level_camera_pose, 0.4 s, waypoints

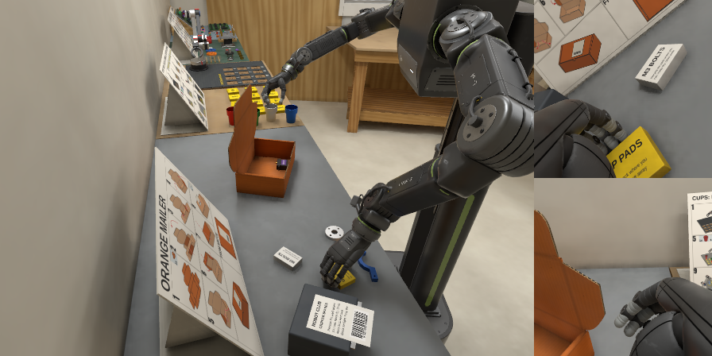R 24 489 1204, -3 71 -71, -100 0 4, 33, tips 12 17 105, 18 62 105, 3 62 105, -11 63 102, -24 65 92. L 163 651 556, 0 100 0, 87 0 49, 57, tips 12 -4 104, 18 -74 105, 3 -74 105, -11 -75 103, -23 -76 91. Base. Camera 1463, 0 57 82, 100 1 0
R506622551497571429400500504033t500500500i500500500m500500500r500500500l500500500 L541663389500600500587500549057t500500500i500500500m500500500r500500500l500500500 B500500500

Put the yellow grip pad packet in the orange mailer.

L541663389500600500587500549027t500486499i500510500m500508500r500511500l500511501
